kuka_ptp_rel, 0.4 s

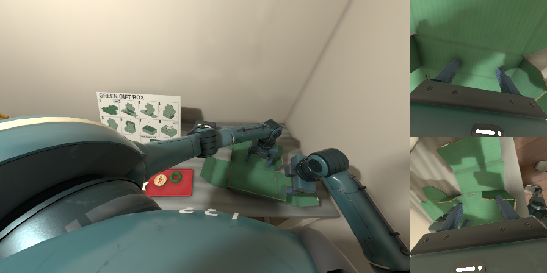R joints 39 17 -48 98 33 -97 120, 486 -64 876, 25 11 -96, -90 -34 -28, 75. L joints 59 1 -61 40 52 -84 52, 563 65 795, -5 -2 -100, 32 -95 0, 84. Torso joints 435. Base. Head 36 45. Camera 93 47 1365, 57 41 -71, 59 -81 0

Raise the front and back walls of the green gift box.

R: PTP_REL {A1 0.12, A2 -0.56, A3 -0.20, A4 -1.65, A5 -0.89, A6 2.02, A7 -0.59}
R: GRIP(75.6)
L: PTP_REL {A1 0.02, A2 -0.03, A3 0.00, A4 -0.07, A5 0.00, A6 0.00, A7 -0.02}
